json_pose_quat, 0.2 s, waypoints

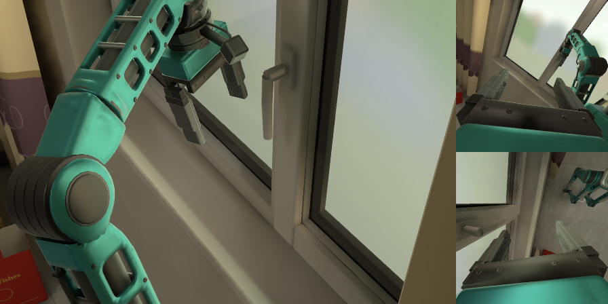R 289 -457 1361, -13 -18 -97, -35 93 -13, 94. L 290 90 1397, 46 -89 -7, -85 -46 27, 94. Camera -300 -100 1907, 63 -40 -67, -56 -83 -3
{"right": {"position": [0.289, -0.457, 1.361], "rotation": [0.081, 0.172, -0.979, 0.078], "gripper": 0.094}, "left": {"position": [0.290, 0.090, 1.397], "rotation": [0.431, 0.670, -0.293, 0.529], "gripper": 0.094}}

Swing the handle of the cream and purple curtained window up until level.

{"right": {"position": [0.290, -0.465, 1.355], "rotation": [0.109, 0.235, -0.959, 0.112]}, "left": {"position": [0.291, 0.090, 1.397]}}
